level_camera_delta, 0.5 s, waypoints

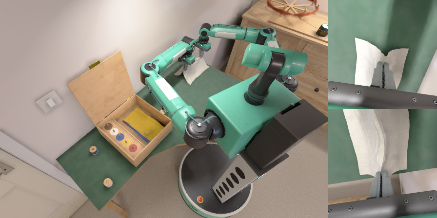R 261 931 1144, 0 100 -1, -75 1 66, 2. L 133 931 1009, 0 100 0, -75 0 66, 2. Base. Camera 1019, -2 82 58, 100 2 0

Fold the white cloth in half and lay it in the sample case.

R505454494500504500498 L502454497500503500498 B500500500
